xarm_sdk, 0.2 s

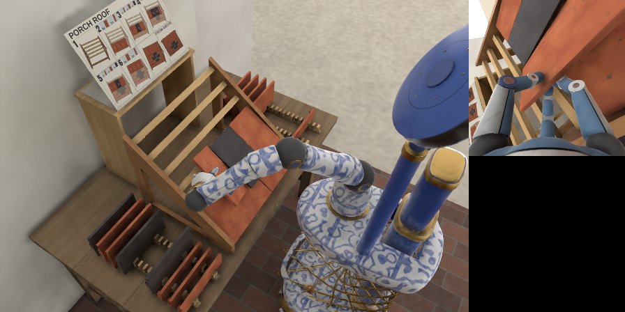R 535 220 958, 35 -73 -58, 35 68 -65, 5, tips 0 -13 144, 2 8 145, -8 7 144. Base. Camera -31 923 2173, 34 -53 -78, -85 -53 -1
arm.set_servo_cartesian([535.5, 219.7, 957.6, -132.0, 29.4, -178.3])
arm.set_gripper_position(30)
arm.move_thumb(0.0, -13.3, 144.4)
arm.move_index(2.0, 7.6, 145.2)
arm.move_middle(-7.6, 7.1, 143.9)
base.move(0.0, 0.0, 0.0)

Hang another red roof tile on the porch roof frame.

arm.set_servo_cartesian([552.1, 230.6, 926.5, -123.0, 29.4, -178.7])
arm.set_gripper_position(181)
arm.move_thumb(0.0, 13.8, 127.0)
arm.move_index(-27.5, -15.9, 111.7)
arm.move_middle(20.4, -12.2, 116.8)
base.move(0.0, -0.2, 0.0)
